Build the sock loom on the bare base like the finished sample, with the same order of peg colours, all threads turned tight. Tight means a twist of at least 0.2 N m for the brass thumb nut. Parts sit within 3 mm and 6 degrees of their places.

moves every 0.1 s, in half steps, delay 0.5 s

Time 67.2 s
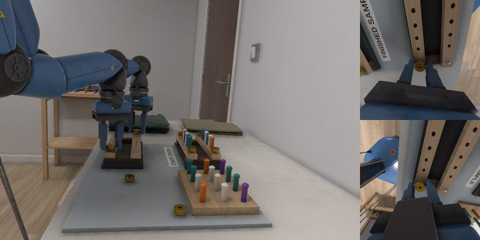C511 R454559427500600500578500562033e428505352 L465559479499600500400499504033e396505440

R500498500500384500500 L500498500501386498500
R500500500500392500500 L500498500501394498500
R500500500500434500500 L500500500500434500500
R500500500500478500500 L500500500500476500500
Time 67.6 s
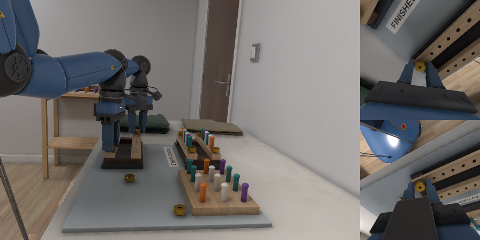C511 R454559427500600500490500600033e427505352 L465559479500600500442500418033e395505440

hold
hold
R500498500500500500467 L499500497500502500467
hold
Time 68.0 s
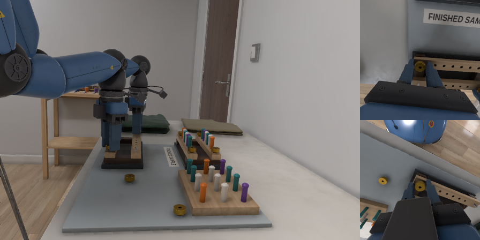C511 R454559427500600500425500566033e427505352 L465559479500600500513500401033e395505439

hold
hold
R498500499
hold
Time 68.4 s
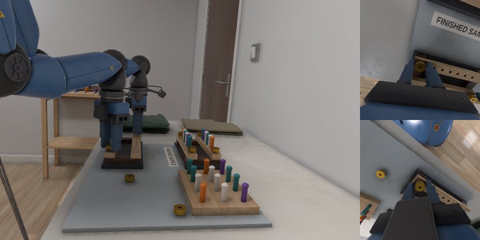C511 R454559427500600500419500558033e427505352 L465559479500600500524500403033e395505439

R498500499502508501500 L500498500500508500500
R498500499502550501500 L500500500500548500500
R498500499500594500500 L500500500500592500500
R498500499500612500500 L500500500499612502500
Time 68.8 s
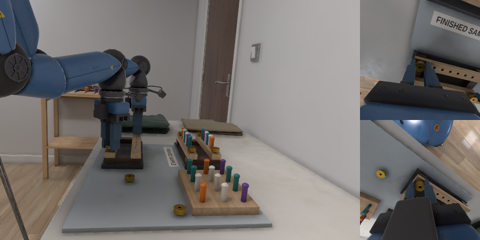C511 R454559427500600500419500558024e427505352 L465559479500600500523500403024e395505439

R498500499500616500500 L500500500499616502500
R498500499500616500500 L500500500500616500500
R498500499500616500500 L500500500500616500500
R497500501500616500500 L500500500500616500500
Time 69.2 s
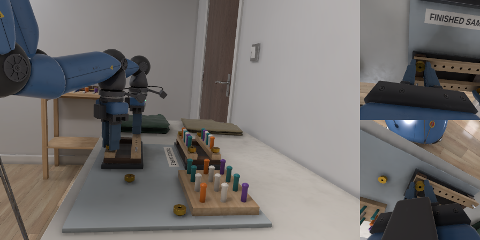C511 R454559427500600500445500584024e427505352 L465559479500600500487500401024e395505439

R499500502502616501500 L500500500500616500500
R499500502502616501500 L500500500500614500500
R499500502500616500500 L500500500500614500500
R499500502500616500500 L500500500500616500500
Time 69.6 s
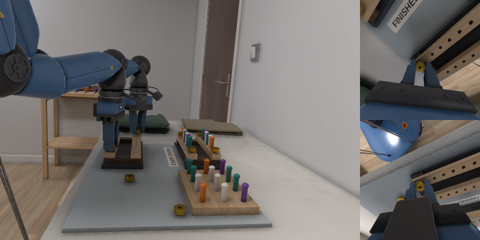C511 R454559427500600500530500596024e427505352 L465559479500600500415500448024e395505439

R499500502500616500500 L500500500500616500500
R499500502500616500500 L498500499500616500500
R499500502500616500500 L498500499500616500500
R501500503500616500500 L498500499500616500500
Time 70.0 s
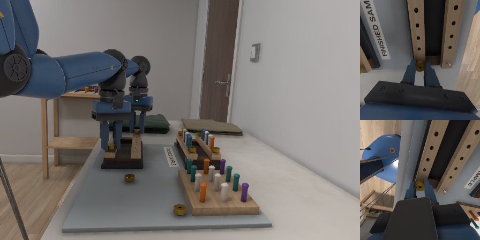C511 R454559427500600500593500538024e427505352 L465559479500600500405500532024e395505439

R502500501500616500500 L498500499502616501500
R502500501501616498500 L500500500502616501500
R502500501501616498500 L500500500502616501500
R502500501500616500500 L500498500502616501500
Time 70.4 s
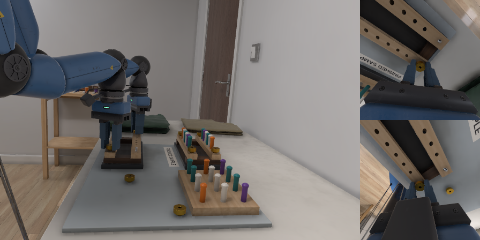C511 R454559427500600500588500452024e427505352 L465559479501600500465500594024e395505439

R502500501500616500500 L500500500500616500500
R502500501500616500500 L500500500500616500500
R502500501500616500500 L500500500500616500500
R500500500500616500500 L500500500500616500500
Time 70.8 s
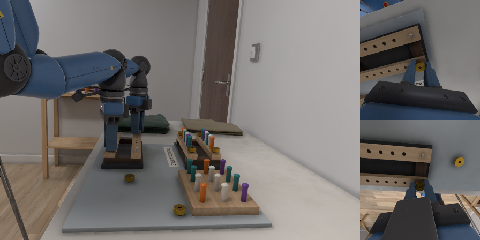C511 R454559427500600500529500404024e427505352 L465559479501600500541500591024e395505439

R500500500500616500500 L500498500500616500500
R501500498498616499500 L500498500500616500500
R501500498498608499500 L500498500500608500500
R500500500500568500500 L500498500500566500500
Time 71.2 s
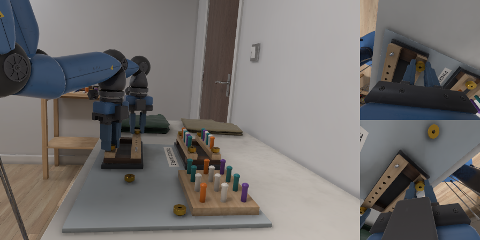C511 R454559427500600500435500424024e427505352 L465559479500600500599500515024e395505440

L500498500500522500500
hold
R500500500500500500500
hold
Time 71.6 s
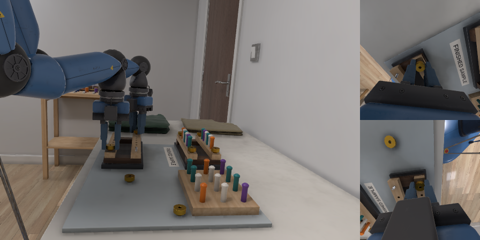C511 R454559427500600500400500490024e427505352 L465559479500600500582500442024e395505439

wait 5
R500500500500500500510 L500496500500500500510
R500500500500500500509 L500496500500500500509
hold
hold
hold
hold
R498500499500474500500 L498502499500474500500
R498500499500426500500 L498502499500426500500
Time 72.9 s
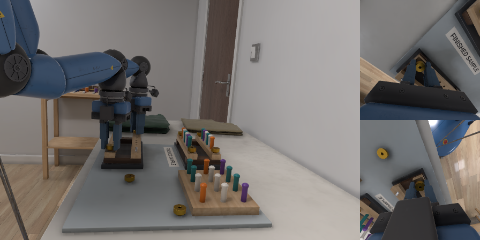C511 R454559427500600500400500510024e427505352 L465559479500600500569500428024e395505440

R501500498500394500500 L500500500500396500500
R501498498500386500500 L500498500500386500500
R500498500500384500500 L500500500500384500500
R500500500500384500500 L500500500500384500500
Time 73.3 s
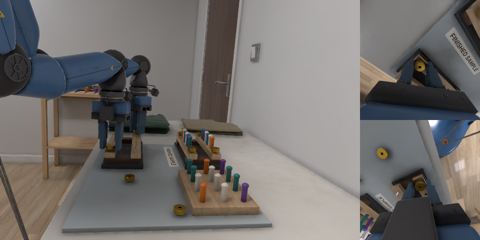C511 R454559427500600500400500507033e427505352 L465559479500600500571500429033e395505439

R500500500500384500500 L498500499500384500500
R500500500500384500500 L498500499500384500500
R498500499500384500500 L500500500500384500500
R498500499500384500500 L501498498500384500500
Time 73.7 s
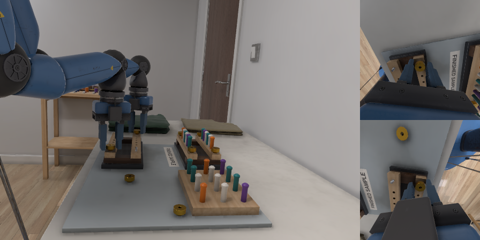C511 R454559427500600500417500444033e427505352 L465559479500600500599500489033e395505439

R500500500500386500500 L501498498500386500500
R500498500500384500500 L500500500500384500500
R500498500500384500500 L499500502500384500500
R500500500500384500500 L500500500498384499500
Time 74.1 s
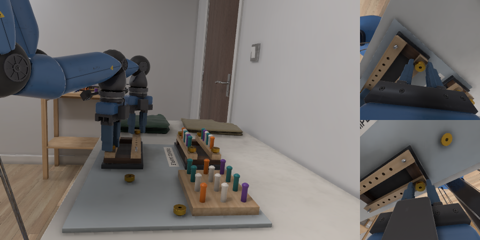C511 R454559427500600500492500400033e427505352 L465559479500600500571500570033e395505439

R500500500500384500500 L500500500498384499500
R500500500500384500500 L500498500500384500500
R500500500500386500500 L500498500500384500500
R500500500500386500500 L500500500500386500500
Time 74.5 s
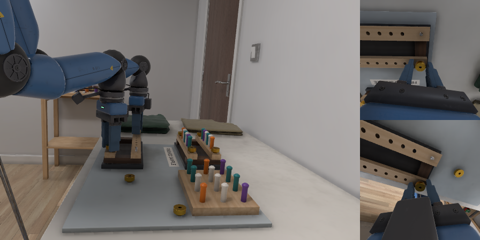C511 R454559427500600500579500439033e427505352 L465559479500600501480499598033e395505439

R500498500500384500500 L498500499500386500500
R500498500500384500500 L500498500500384500500
R500500500500384500500 L500500500500384500500
R500500500501384498500 L500500500500384500500
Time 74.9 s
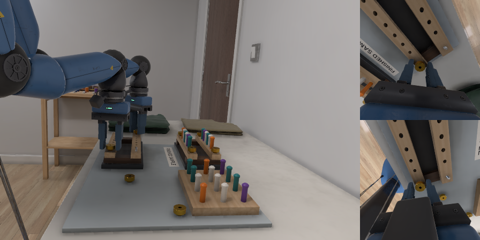C511 R454559427500600500599500512033e427505352 L465559479500600500417500556033e395505439

R500500500501384498500 L500500500500384500500
R498500499500384500500 L500498500501384498500
R498500499500384500500 L500498500501384498500
R500498500500386500500 L498500499500384500500
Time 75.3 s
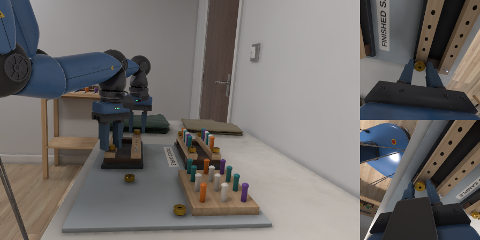C511 R454559427500600500554500584033e428505352 L465559479500600500404500471033e395505439

R500498500500412500500 L498500499500412500500
R500500500500458500500 L500500500500458500500
hold
R500500500500498500500
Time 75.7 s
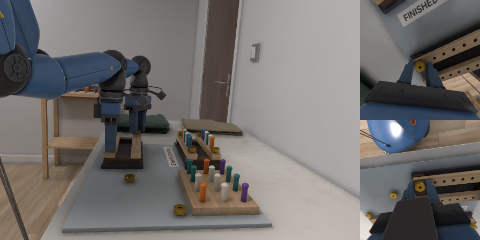C511 R454559427500600500458500591033e427505352 L465559479500600500472500404033e395505439

hold
hold
R500500500500502500467 L500498500500500500467
hold
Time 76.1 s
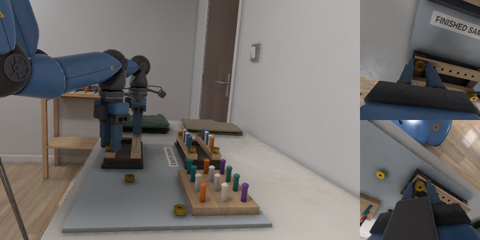C511 R454559427500600500419500558033e427505352 L465559479500600500524500403033e395505439

hold
hold
R498498499
hold
